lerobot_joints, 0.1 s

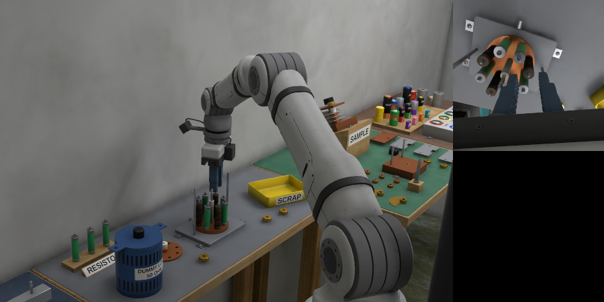R joints 45 59 60 0 61 -55, 560 -494 913, -1 0 -100, 18 -98 0, 25. Torso joints 541. Camera -109 852 1603, 40 -84 -37, -90 -44 4
{"j1.pos": 44.5, "j2.pos": 59.1, "j3.pos": 60.3, "j4.pos": -0.4, "j5.pos": 60.8, "j6.pos": -54.9, "grip.pos": 23, "t1.pos": 541.2}

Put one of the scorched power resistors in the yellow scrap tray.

{"j1.pos": 44.5, "j2.pos": 60.6, "j3.pos": 60.4, "j4.pos": -0.4, "j5.pos": 59.1, "j6.pos": -54.9, "grip.pos": 23, "t1.pos": 541.2}
